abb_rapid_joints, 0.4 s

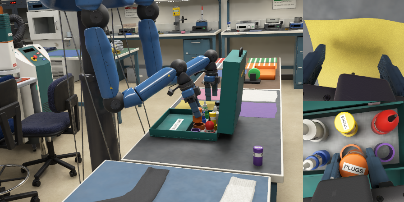R joints -42 1 117 -11 -99 25, 412 33 91, 36 8 -93, 24 -97 1, 43. L joints 39 -2 117 0 -115 -39, 335 424 57, 0 0 -100, 0 -100 0, 94. Torso joints 697. Base. Camera 975 -1358 586, -48 83 -28, 87 48 -6
T_ROB_R: MoveAbsJ [-42.5,1.0,117.4,-10.9,-99.0,25.1], vmax, fine, tool0;
T_ROB_R: g_MoveTo 43.1;
T_ROB_L: MoveAbsJ [39.3,-1.9,117.3,0.0,-115.1,-39.2], vmax, fine, tool0;
T_ROB_L: g_MoveTo 94.0;
Set_torso [697.5];
Set_base [0.0,0.0,0.0];

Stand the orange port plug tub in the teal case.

T_ROB_R: MoveAbsJ [-43.4,1.7,114.9,-11.0,-97.3,26.2], vmax, fine, tool0;
T_ROB_R: g_MoveTo 37.5;
